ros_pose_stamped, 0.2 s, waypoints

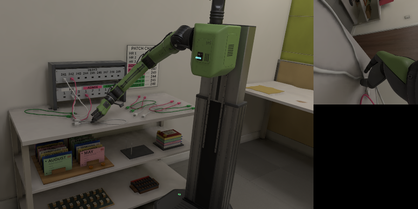R 341 -565 768, 48 -50 -72, 72 70 0, 11, tips 15 29 125, 15 66 125, 6 43 74, -10 40 66. Base. Camera 1230 667 1352, -73 -62 -30, -66 75 7
pose: {position: {x: 0.3405, y: -0.5650, z: 0.7676}, orientation: {x: 0.361, y: 0.853, z: -0.148, w: 0.347}}
gripper: {position: 0.0108}
thumb: {thumb_x: 0.0152, thumb_y: 0.0287, thumb_z: 0.1247}
index: {index_x: 0.0150, index_y: 0.0658, index_z: 0.1252}
middle: {middle_x: 0.0058, middle_y: 0.0432, middle_z: 0.0738}
ring: {ring_x: -0.0101, ring_y: 0.0404, ring_z: 0.0659}
base: {forward: 0.0000, left: 0.0000, turn_left: 0.000}

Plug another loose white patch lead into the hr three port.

pose: {position: {x: 0.3410, y: -0.5653, z: 0.7635}, orientation: {x: 0.363, y: 0.850, z: -0.152, w: 0.351}}
gripper: {position: 0.0111}
thumb: {thumb_x: 0.0151, thumb_y: 0.0287, thumb_z: 0.1247}
index: {index_x: 0.0148, index_y: 0.0655, index_z: 0.1251}
middle: {middle_x: 0.0057, middle_y: 0.0433, middle_z: 0.0741}
ring: {ring_x: -0.0100, ring_y: 0.0404, ring_z: 0.0660}
base: {forward: 0.0000, left: 0.0000, turn_left: 0.001}
